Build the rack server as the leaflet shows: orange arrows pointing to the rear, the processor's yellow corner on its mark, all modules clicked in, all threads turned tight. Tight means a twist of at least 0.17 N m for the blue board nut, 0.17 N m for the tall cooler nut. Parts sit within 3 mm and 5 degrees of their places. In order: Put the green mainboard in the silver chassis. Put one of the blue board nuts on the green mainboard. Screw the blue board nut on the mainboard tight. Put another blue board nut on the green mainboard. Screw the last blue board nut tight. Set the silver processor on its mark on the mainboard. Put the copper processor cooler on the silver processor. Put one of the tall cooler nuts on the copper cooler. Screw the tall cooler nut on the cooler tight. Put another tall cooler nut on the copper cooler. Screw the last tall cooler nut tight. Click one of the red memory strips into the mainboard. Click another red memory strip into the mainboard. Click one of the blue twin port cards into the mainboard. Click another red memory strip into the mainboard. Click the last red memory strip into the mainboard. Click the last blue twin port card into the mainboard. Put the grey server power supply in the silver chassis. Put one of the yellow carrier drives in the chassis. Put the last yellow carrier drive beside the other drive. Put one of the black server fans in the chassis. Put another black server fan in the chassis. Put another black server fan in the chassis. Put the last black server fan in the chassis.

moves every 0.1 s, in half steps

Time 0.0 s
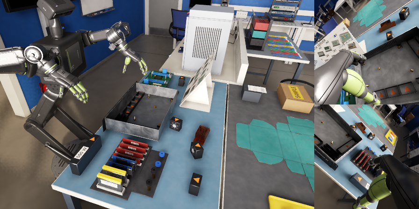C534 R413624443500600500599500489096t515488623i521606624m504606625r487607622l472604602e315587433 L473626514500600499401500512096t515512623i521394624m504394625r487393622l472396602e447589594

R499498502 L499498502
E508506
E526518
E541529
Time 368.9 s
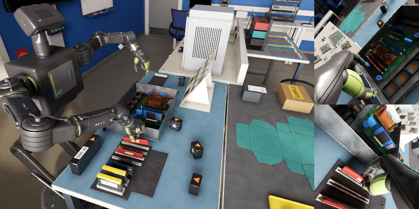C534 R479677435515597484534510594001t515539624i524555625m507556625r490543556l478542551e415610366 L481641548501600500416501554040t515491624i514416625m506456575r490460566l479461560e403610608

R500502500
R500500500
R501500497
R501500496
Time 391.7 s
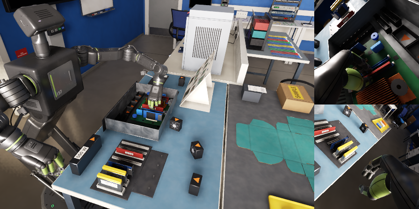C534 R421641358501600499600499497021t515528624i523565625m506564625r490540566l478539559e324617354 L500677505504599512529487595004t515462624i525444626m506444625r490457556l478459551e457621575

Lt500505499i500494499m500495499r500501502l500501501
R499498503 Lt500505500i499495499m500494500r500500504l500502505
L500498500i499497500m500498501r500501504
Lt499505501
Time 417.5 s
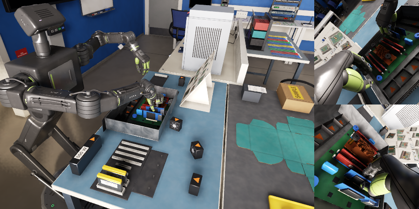C534 R501670490512599499531497595005t515537624i523556626m506557625r490543555l478542551e439614412 L481641548502600500416502554013t515467625i524439625m507439625r490460566l478461560e402609608

R498498501
hold
R495500497
hold
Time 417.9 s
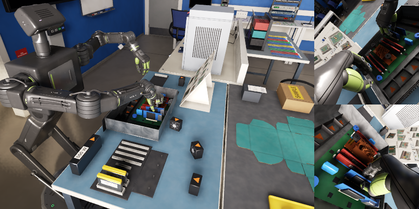C534 R501670490512599499531497595005t515537624i523556626m506557625r490543555l478542551e439614412 L481641548502600500416502554013t515467625i524439625m507439625r490460566l478461560e402609608

R496498495e501516502
R497498497
R496500501
hold
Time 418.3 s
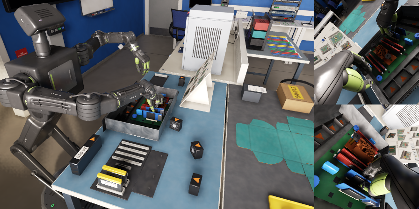C534 R501671491512599499531497595005t515537624i523556626m506557625r490543555l478542551e439616412 L481641548502600500416502554013t515467625i524439625m507439625r490460566l478461560e402609608

R494498502
R492498502
R490498501
R491498499501500504500
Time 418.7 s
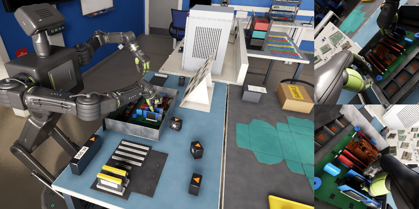C534 R500671491511599499531497595005t514537624i523556626m506557625r490543555l478542551e439616412 L481641548502600500416502554013t515467625i524439625m507439625r490460566l478461560e402609608

R495498497502500506500
R499500498503500510500
R503500497504500513500
R503502497504500513500
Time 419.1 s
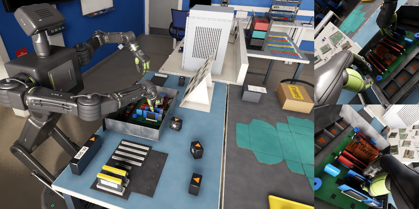C534 R500671491503600502531497595005t514537624i523556626m506557625r490543555l478542551e439618414 L481641548502600500416502554013t515467625i524439625m507439625r490460566l478461560e402609608

R501504497503500510500
R499506498
hold
R497506497499500498500
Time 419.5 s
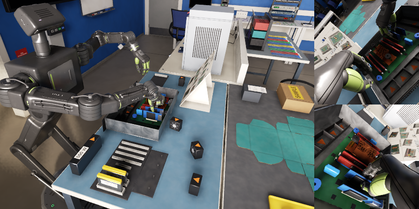C534 R500671491501600503531497595005t514537624i523556626m506557625r490543555l478542551e439619416 L481641548502600500416502554013t515467625i524439625m507439625r490460566l478461560e402609608

hold
hold
hold
Rt505531486i497482492m500486493r500499501l501499501
R495508497t508546471i495474486m499478487r500499502
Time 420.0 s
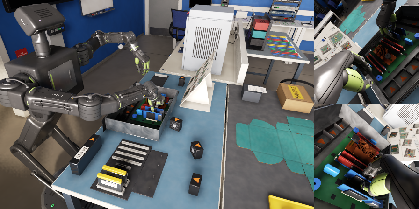C534 R501671491501600503531497595004t514537624i524556626m506557625r490543556l478542551e439619416 L481641548502600500416502554013t515467625i524439625m507439625r490460566l478461560e402609608

R495514497t510552462i493470482m498475483r500500501
R492518496i491471483m497475484
R494522495r500501499l500501499
R494526495
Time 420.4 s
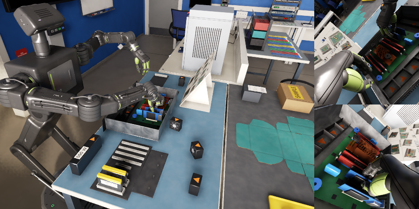C534 R500672491502600503531496595003t514538624i524556625m506556624r490543557l478541551e439620415 L481641548502600500416502554013t515467625i524439625m507439625r490460566l478461560e402609608

R496530493
R496532493
R492530496498498501500
R492532494
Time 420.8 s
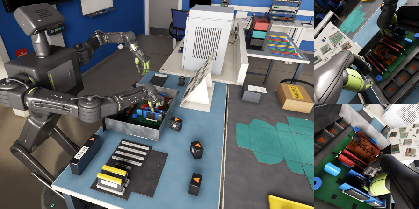C534 R500673491502600504531496595003t514538624i524555625m506556624r490543556l478542551e439621415 L481641548502600500416502554013t515467625i524439625m507439625r490460566l478461560e403609608

R492534494
hold
R492536494
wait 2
R492530496
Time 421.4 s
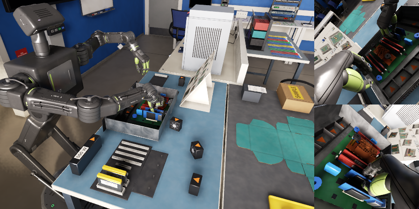C534 R500673491503600504531495595003t514538624i524555625m506557624r490543556l478542551e439621415 L481641548502600500416502554013t515467625i524439625m507439625r490460566l478461560e402609608

R494524495
R495516497
R497506499
R497500499
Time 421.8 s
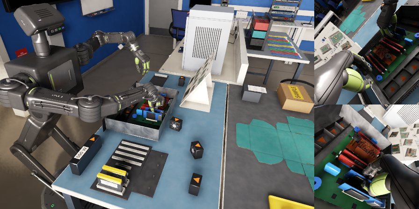C534 R500673491502600503531497595003t514538624i524555625m506556624r490543556l478542551e439620415 L481641548502600500416502554013t515467625i524439625m507439625r490460566l478461560e402609608

R497494499
R497492499
hold
R497492499
hold
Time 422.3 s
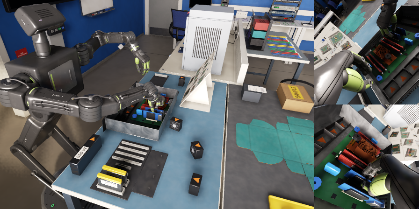C534 R501673491501600502531497595003t514538624i524556625m506557624r490543556l478542551e439620415 L481641548502600500416502554013t515467625i524439625m507439625r490460566l478461560e402609608

hold
Rt504531486i497485494m499486493
Rt499500500i500499500m500499500
Rt500498500i500502500m500502500
Rt500497500i500504500m500504500
Rt500494499i500506499m500507499r500499502l500499501
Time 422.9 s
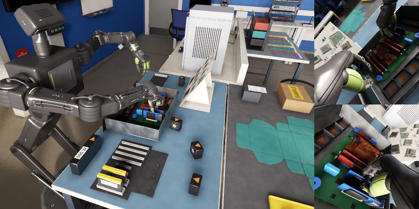C534 R501672491502600503531497595009t514535624i524558626m506559625r490543556l478542551e439620415 L481641548502600500416502554013t515467625i524439625m507439625r490460566l478461560e402609608

Ri499506500r500500504l501497503
Rt501496500i499504500m500502500r500499505l500499504
Rt501499501i499501500r500497505l500499503
Rm500499501r500497504l500499506
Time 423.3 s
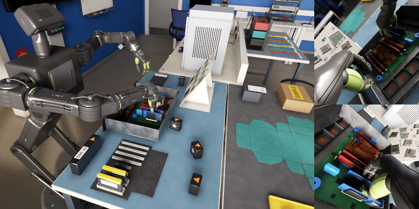C534 R501672491502600502531497595019t515530624i524563625m506563625r490542561l478540554e439620415 L481641548502600500416502554013t515467625i524439625m507439625r490460566l478461560e402609608

R496500499t500501500r500498503
R497496499r500500502
R497488499r500500502
R497478499
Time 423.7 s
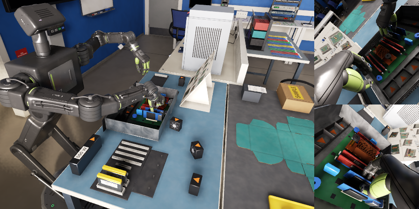C534 R501671491502600502531497595017t515531624i523563625m506563625r490540565l478539559e439619415 L481641548502600500416502554013t515467625i524439625m507439625r490460566l478461560e402609608

R497472497r500500502
R497472497l501500500
R497478499
R497486499
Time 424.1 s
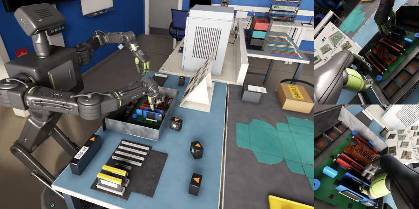C534 R501666490502600502531497595017t515531624i523563625m506563625r490540566l479539559e439617415 L481641548502600500416502554013t515467625i524439625m507439625r490460566l478461560e402609608

hold
hold
hold
R494492494500498500500t500488500i500512500m500512500
R485486486500494500500t500482500i500518500m500518500
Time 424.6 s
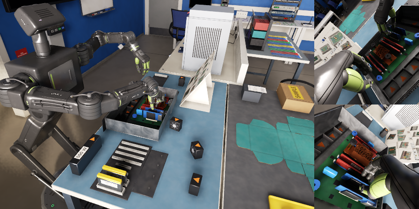C534 R500665490502600502530497595021t515529624i523565625m506565626r490540566l479539559e439616414 L481641548502600500416502554013t515467625i524439625m507439625r490460566l478461560e402609608

R472482471500484500500
R456482455498474501500
R443488440498466501500e488498443
R434494431498460501500e481504435
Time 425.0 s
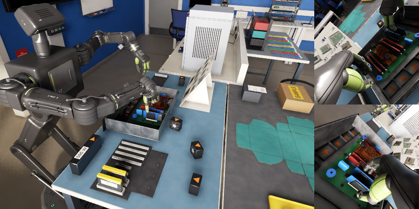C534 R492662481502600502513498599053t515513624i523581625m506581625r490540566l479539559e437616404 L481641548502600500416502554013t515467625i524439625m507439625r490460566l478461560e402609608

R429496428498458501500e480506437
R427496429498456501500e477504440
R428496426496456501500
R428498426496456501500
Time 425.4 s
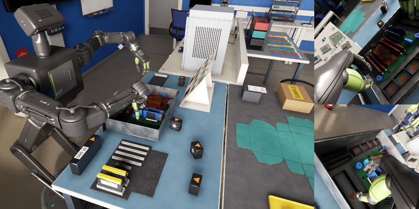C534 R477662465502600500481500598053t515513624i523581625m506581625r490540566l479539559e432617389 L481641548502600500416502554013t515467625i524439625m507439625r490460566l478461560e402609608

R428498426498456501500
R428498426498456501500
R428498426498456501500e469500453
R428500426496458501500e467496454
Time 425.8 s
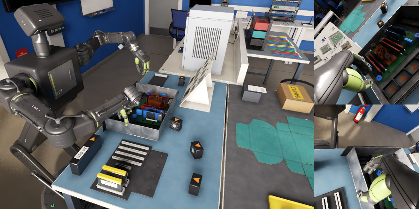C534 R462662449503600499450502587053t515513624i523581625m506581625r490540566l479539559e424619378 L481641548502600500416502554013t515467625i524439625m507439625r490460566l478461560e402609608

R428500426496458501500e465498456
R428500426498456501500e461500456
R428500426498456501500
R428502426498456501500
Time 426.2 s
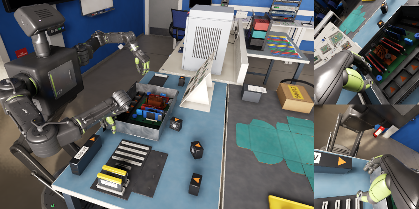C534 R447662433504600499425504566053t515513624i523581625m506581625r490540566l479539559e415618367 L481641548502600500416502554013t515467625i524439625m507439625r490460566l478461560e402609608

R428502426498456501500
R428504426497458499500
R435506433497462499500e451492463
R444506442498466501500
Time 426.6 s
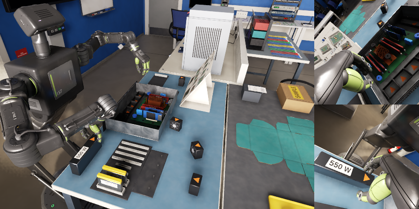C534 R432663418506600499409506540053t515513624i523581625m506581625r490540566l479539559e404618358 L481641548502600500416502554013t515467625i524439625m507439625r490460566l478461560e402609608

R461506458498476501500
R475506474500486500500
R488504489500494500500
hold
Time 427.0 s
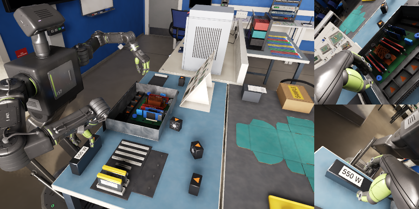C534 R427664412506600500404506528053t515513624i523581625m506581625r490540566l479539559e399618355 L481641548502600500416502554013t515467625i524439625m507439625r490460566l478461560e402609608

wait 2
R497498499
hold
R497500499
R499506498
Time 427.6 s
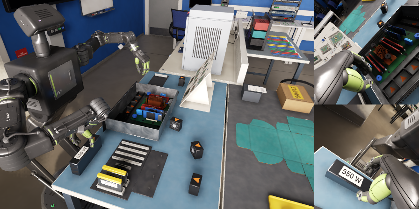C534 R427664412506600499404506528053t515513624i523581625m506581625r490540566l479539559e399618355 L481641548502600500416502554013t515467625i524439625m507439625r490460566l478461560e402609608

R499512496
R497518497
R497524499
R497526499
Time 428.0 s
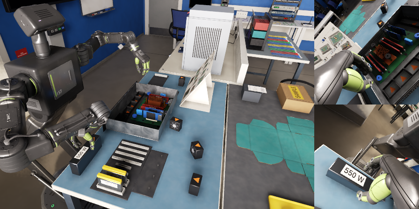C534 R427669412506600499404506528053t515513624i523581625m506581625r490540566l479539559e399620355 L481641548502600500416502554013t515467625i524439625m507439625r490460566l478461560e402609608

R497520499500498500500
R497514499
R497506499
hold
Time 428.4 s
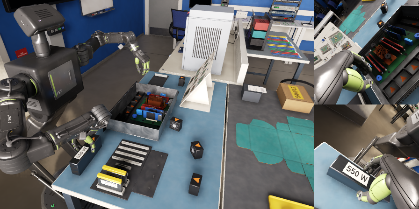C534 R427672412506600499404506527053t515513624i523581625m506581625r490540566l479539559e399622356 L481641548502600500416502554013t515467625i524439625m507439625r490460566l478461560e402609608

hold
Rt500506500i500495500m500495500
hold
Ri500495500m500495500
Rt500504500i500495500m500495500
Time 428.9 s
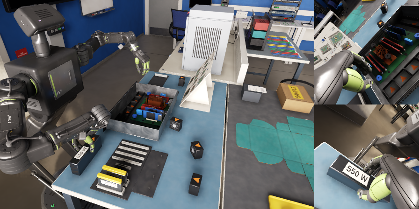C534 R427672412506600499404506528044t515518624i523576625m506576625r490540566l479539559e399622356 L481641548502600500416502554013t515467625i524439625m507439625r490460566l478461560e402609608

Rt500504500i500495500m500495500
Ri500495500m500495500
Rt500504500i501500500m500498500
R499500498t501511498i500495499m500494498r500501499l500500499
Rt502523494i499489497m500489496r500500497l500500498
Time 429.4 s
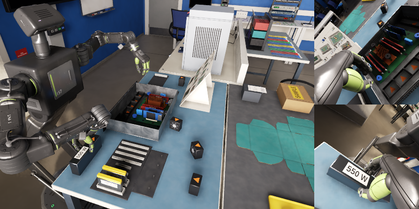C534 R427672412506600499404506528036t515521624i524573625m506572625r490540566l479539559e399622356 L481641548502600500416502554013t515467625i524439625m507439625r490460566l478461560e402609608

Rt503533489i498482495m500483493l501500497
Rr500500497
Rt503532489i498482496m499482494r500500497l501501497
Rr500500497
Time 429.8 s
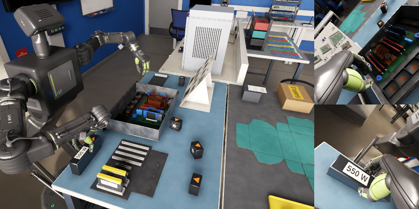C534 R427672412506600499404506528034t515523624i524572625m506572625r490540562l479539556e399622356 L481641548502600500416502554013t515467625i524439625m507439625r490460566l478461560e402609608

Rr500500497l500500498
Ri498482495r500500497l500500498
hold
R497496499r500501497l500501498
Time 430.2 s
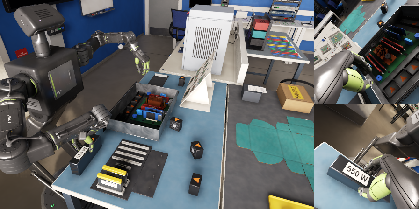C534 R427672412506600499404506528034t515522624i524571625m506571625r490540559l479540553e399622356 L481641548502600500416502554013t515467625i524439625m507439625r490460566l478461560e402609608

R497492499
R503482501500504500500
R509464508499508498500r499501499l500501499
R519448519499516498500
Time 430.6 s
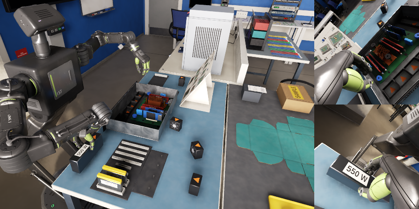C534 R428668413506600499405506532034t515522624i524571625m506571626r490541557l479541552e399621356 L481641548502600500416501554013t515467625i524439625m507439625r490460566l478461560e402609608

R534436533499528498500
R550434545501540496500r500502499l500501499e536472520
R562438556501548496500e541466525
R567444561501554496500
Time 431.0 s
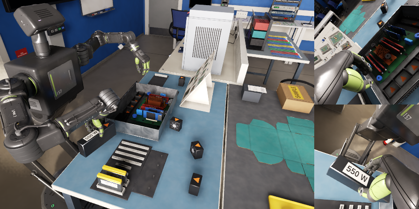C534 R440656423507600496420508560034t515522624i524571625m506571626r490543556l478542551e407615360 L481641548502600500416501554013t515467625i524439625m507439625r490460566l478461560e402609608

R567446561499554496500
R570448562498556494500
R572458563498556494500
R573468565498558494500e540474540
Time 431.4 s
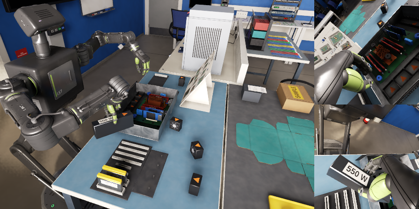C534 R456647437507599491452511587034t515522624i524571625m506571626r490543556l478542551e416610368 L481641548502600500416502554013t515467625i524439625m507439625r490460566l478461560e402609608

R575476566498560494500e539472542
R578484568496562495500e538474547
R578490568496562495500e540476554
R575494564496558495500e536476556
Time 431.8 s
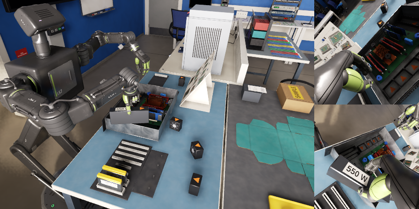C534 R474645452504599486496514599034t515522624i524571625m506571626r490543556l478542551e425605379 L481641548502600500416501554013t515467625i524439625m507439625r490460566l478461560e402609608

R572498561496556495500e533476557
R560504550496546495500e527482552
R540508534499532496500e521494540
R522518518499520496500e511504522
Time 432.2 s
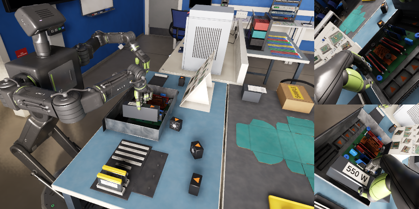C534 R485647462500599483526516595034t515522624i524571625m506571626r490543556l478542551e431601390 L481641549502600500416502554013t515467625i524439625m507439625r490460566l478461560e402609608

R508532506e505510509
R499542498
R497548497
R497542499
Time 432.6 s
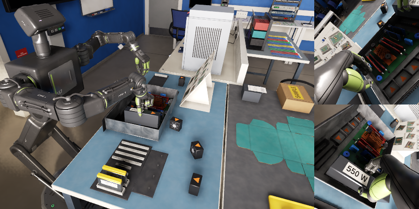C534 R486658462501599483528516595034t515522624i524571625m506571626r490543556l478542551e432606390 L481641548502600500416502554013t515467625i524439625m507439625r490460566l478461560e402609608

R497528499
R496512499
R496502499
hold
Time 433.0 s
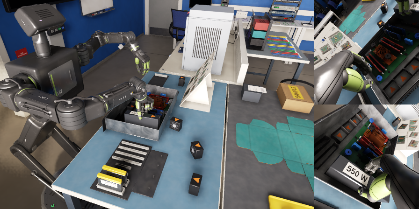C534 R486662462501599483528516595034t515522624i524571625m506571626r490543556l478542551e432609390 L481641548502600500416502554013t515467625i524439625m507439625r490460566l478461560e402609608

hold
R500496500
R502500499
R500506500
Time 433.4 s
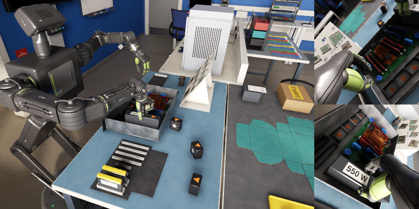C534 R487663462501599483528516595034t515522624i524571625m506571626r490543556l478542551e432609390 L481641548502600500416502554013t515467625i524439625m507439625r490460566l478461560e402609608

R499508498501502497500
R497506499
R496500499
R494496502
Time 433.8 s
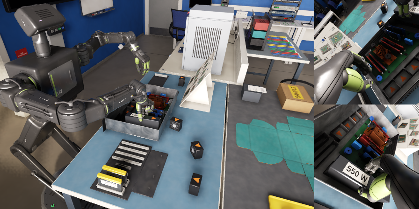C534 R487665463502599484529515595034t515522624i524571625m506571626r490543556l478542551e432611390 L481641548502600500416501554013t515467625i524439625m507439625r490460566l478461560e402609608

R495494504
R494494506
R494494506
R493494504
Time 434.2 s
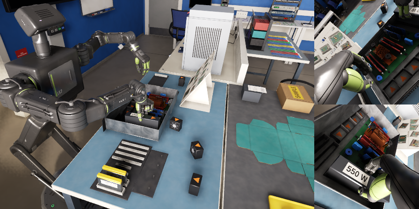C534 R486665464502599484528515595034t515522624i524571625m506571626r490543556l478542551e432611390 L481641548502600500416502554013t515467625i524439625m507439625r490460566l478461560e402609608

R492494502502500499500
R494496500506500498500
R494498495508500498500
R496498493510500497500t505533488
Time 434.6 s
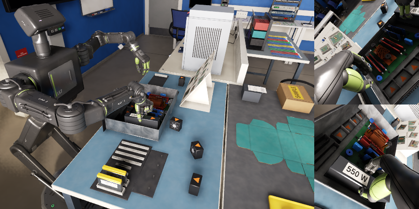C534 R485666463503599487529511595034t515522624i524571625m506571626r490543556l478542551e431612389 L481641548502600500416502554013t515467625i524439625m507439625r490460566l478461560e402609608

R496498493510500497500
R496500495508500499500
R499500496507500502500
R500502494505500503500
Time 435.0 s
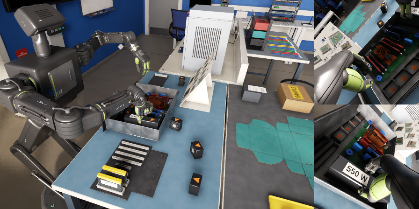C534 R485667462502600493528506596034t515522624i524571625m506571626r490543556l478542551e430615386 L481641548502600500416502554013t515467625i524439625m507439625r490460566l478461560e402609608

R500502494505500503500
R501500496503500503500
hold
R499494498
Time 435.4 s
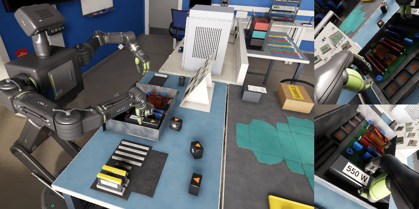C534 R486668462501600494528505596034t516522624i524571625m506571626r490543556l478542551e430616386 L481641548502600500416501554013t515467625i524439625m507439625r490460566l478461560e402609608

R497494499502500499500
Re503494503
hold
hold
